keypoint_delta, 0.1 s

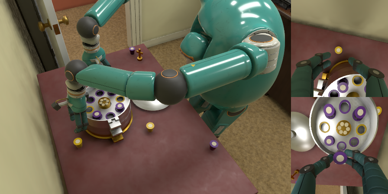R -194 699 714, 1 100 0, -85 0 -53, 24, tips 0 -21 145, 12 20 146, -12 19 147. L -258 739 517, -20 97 -15, -57 1 82, 43, tips 0 31 146, 12 -30 147, -12 -29 147. Base. Camera 1680, 0 75 66, 100 0 0

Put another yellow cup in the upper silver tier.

R497518493485501492510500508t500503499i500497499m500497499 L495520493497498500493499498t500500500i500501500m500500500 B500500500
